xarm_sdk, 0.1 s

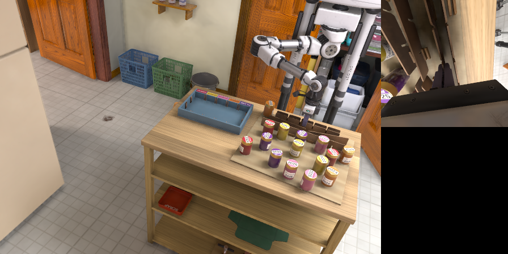R 579 12 890, 0 0 -100, -100 6 0, 1. Base. Camera 1973 -10 1783, -73 -31 -60, -43 90 6
arm.set_servo_cartesian([579.5, 12.0, 890.2, 179.9, -0.2, -93.5])
arm.set_gripper_position(11)
base.move(0.0, 0.0, 0.0)

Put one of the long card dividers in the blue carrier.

arm.set_servo_cartesian([579.5, 12.0, 894.7, 179.9, -0.1, -93.5])
arm.set_gripper_position(0)
